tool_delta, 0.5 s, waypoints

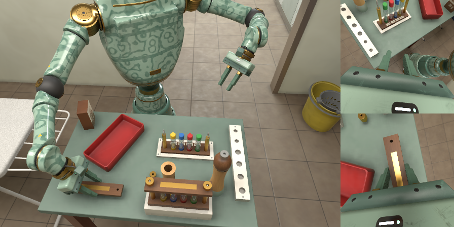R -282 770 349, 50 87 -5, -10 0 -99, 40. L 201 636 709, -50 77 -41, -63 0 77, 33. Base. Camera 808, -2 75 66, 100 3 0

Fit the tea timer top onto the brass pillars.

R630425481500500500491 L500500500 B500500500
